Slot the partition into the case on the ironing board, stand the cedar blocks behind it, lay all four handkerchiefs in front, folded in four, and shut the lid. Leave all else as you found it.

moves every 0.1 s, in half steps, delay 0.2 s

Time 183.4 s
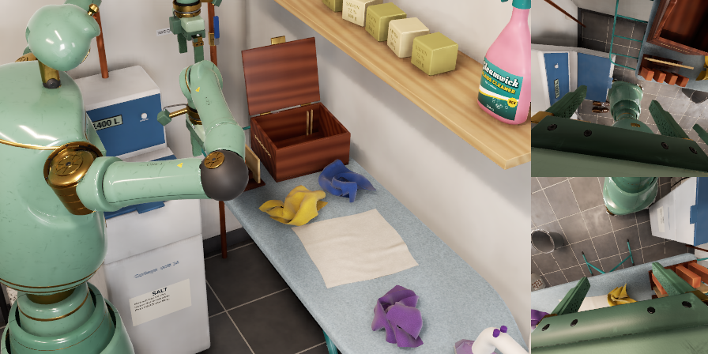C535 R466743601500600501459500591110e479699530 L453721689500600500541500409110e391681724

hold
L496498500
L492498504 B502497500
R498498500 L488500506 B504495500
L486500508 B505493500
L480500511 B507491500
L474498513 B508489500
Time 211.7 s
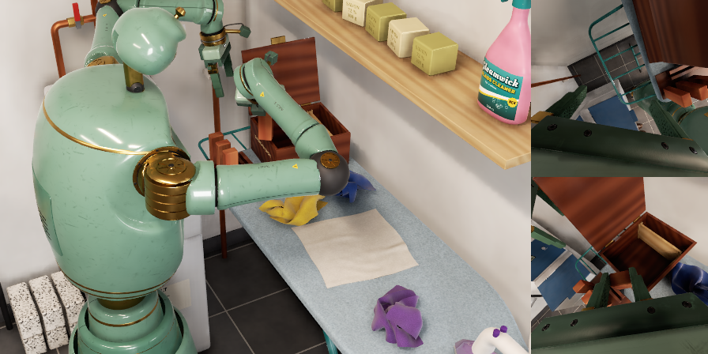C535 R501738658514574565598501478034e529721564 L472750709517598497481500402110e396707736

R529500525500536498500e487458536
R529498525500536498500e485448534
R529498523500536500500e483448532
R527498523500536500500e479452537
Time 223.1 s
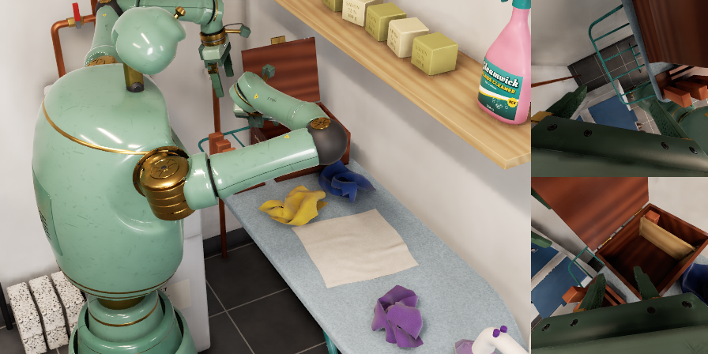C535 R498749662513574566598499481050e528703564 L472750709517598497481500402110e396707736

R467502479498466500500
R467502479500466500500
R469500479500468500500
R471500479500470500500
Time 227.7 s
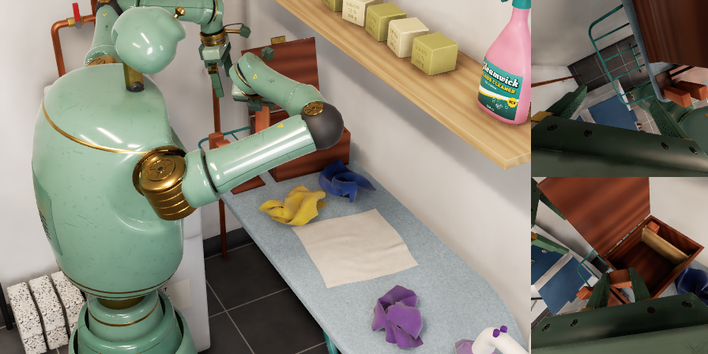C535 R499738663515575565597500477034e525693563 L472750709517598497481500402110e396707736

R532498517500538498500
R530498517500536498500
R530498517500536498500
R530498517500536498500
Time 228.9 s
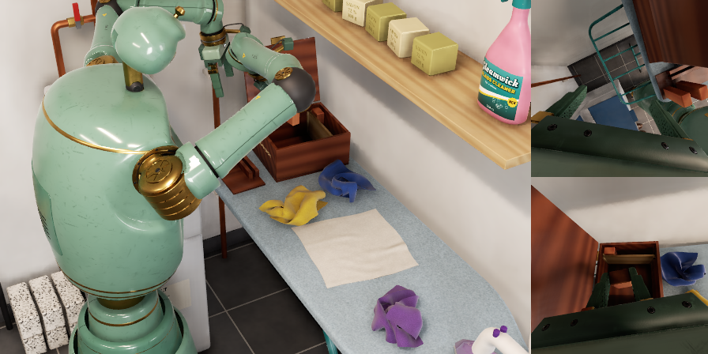C535 R519738674555575536555500417034e513686586 L472750709517598497481500402110e396707736

R545500527500512500500
R543500525500510500500
R541502523500508500500
R539500523500508498500
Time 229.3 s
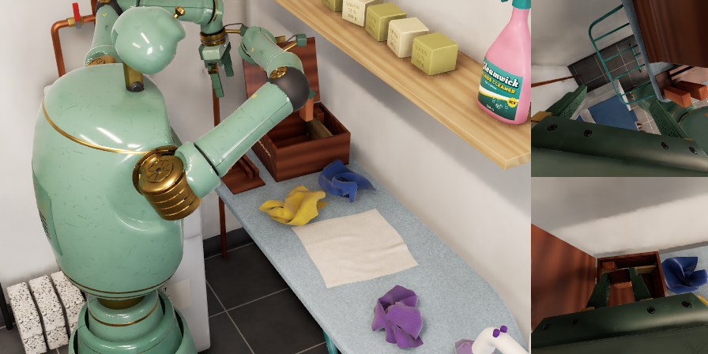C535 R528738680559575530546500411034e511689592 L472750709517598497481500402110e396707736

R539498523502510498500
R537500521502508498500
R533500519500508500500
R520500511
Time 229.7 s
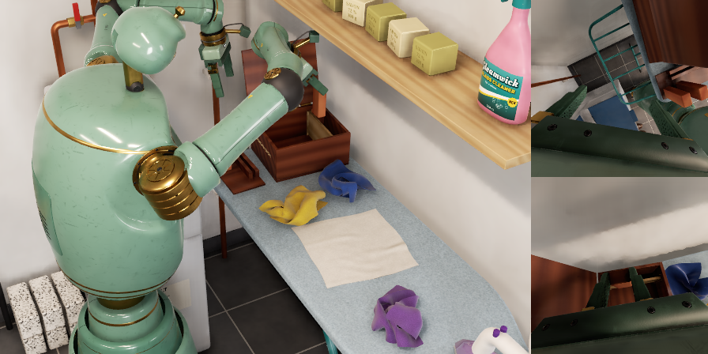C535 R537739685561575526540500408034e508693598 L472750709517598497481500402110e396707736

hold
hold
hold
hold
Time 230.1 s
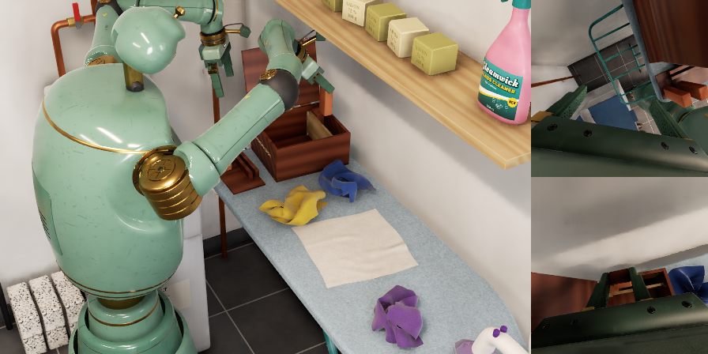C535 R541739687562575525537500407034e505695601 L472750709517598497481500402110e396707736

R498502498
R498506498502500498500
R498508498
R498508498
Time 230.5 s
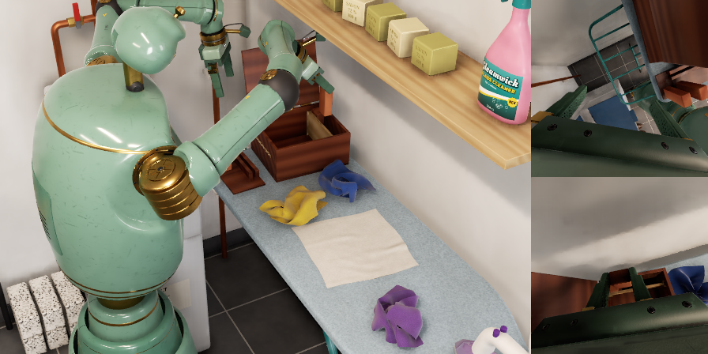C535 R541739687562575525537500407034e506695601 L472750709517598497481500402110e396707736

R500508498
R500510500
R500510500
R500510500
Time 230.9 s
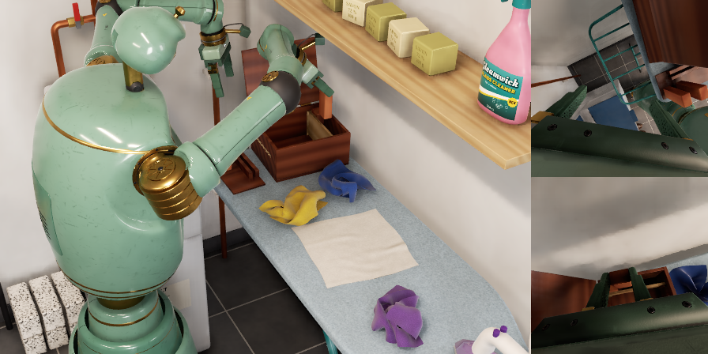C535 R540742687562574525537500407034e506696601 L472750709517598497481500402110e396707736

R500510498
R500510498
R500510498
R500510500
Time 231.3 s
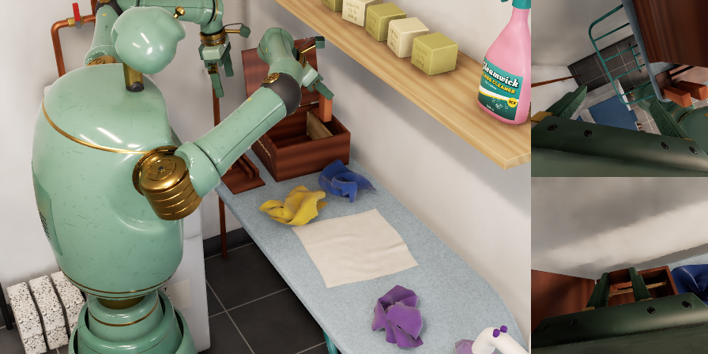C535 R540744687562574525537500407034e507697601 L472750709517598497481500402110e396707736

R498510500
R498510500
R500510498
R500510498
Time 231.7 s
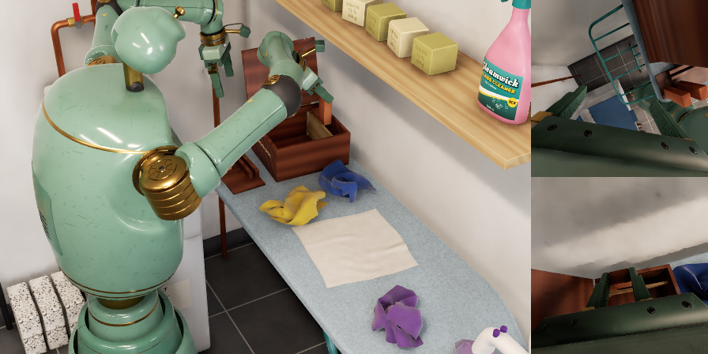C535 R540746687562574525537500407034e507699601 L472750709517598497481500402110e396707736

R500510500
R498510500
R498510500
R500510498
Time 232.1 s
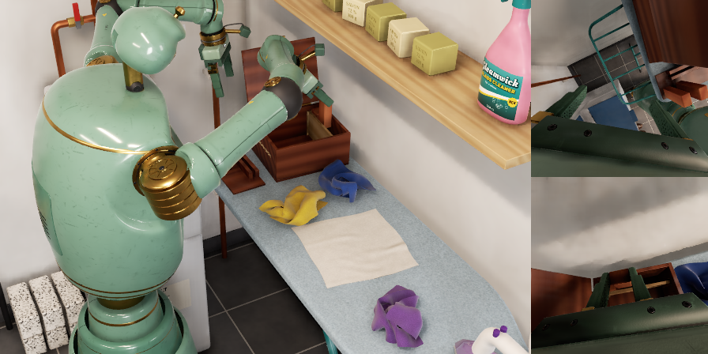C535 R541749687562574525537500407034e507700601 L472750709517598497481500402110e396707736

R500510498
R500510498
R498512500
R498512500
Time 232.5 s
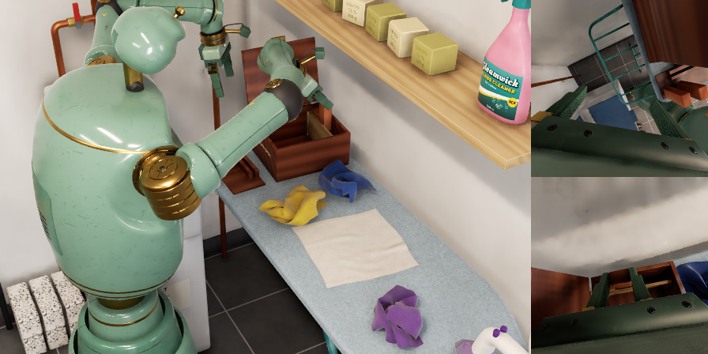C535 R541751687562574525537500407034e508701601 L472750709517598497481500402110e396707736

R498510500
R500508498
R500510498
R500510500
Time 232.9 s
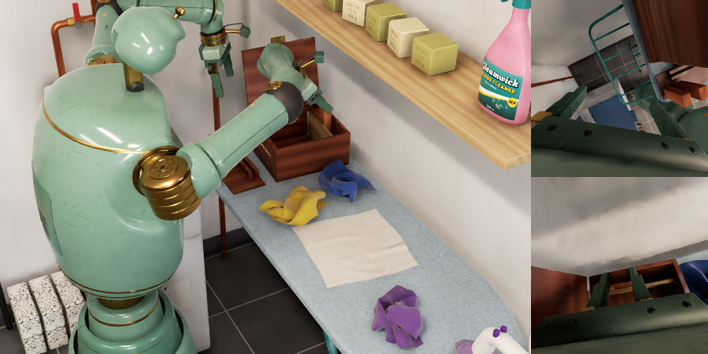C535 R540754687562574525537500407034e508703602 L472750709517598497481500402110e396707736

R498508500
R498508500
R500510498
R500510498
